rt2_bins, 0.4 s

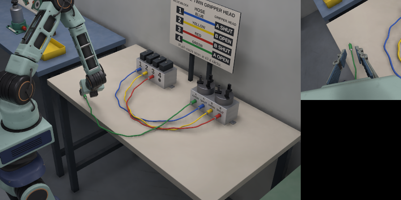R 438 194 68, 24 69 -68, 94 -33 0, 36. Base. Camera -407 -1231 1156, 54 62 -57, 75 -66 0

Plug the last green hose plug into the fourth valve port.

0 127 131 124 128 128 129 189 128 128 128
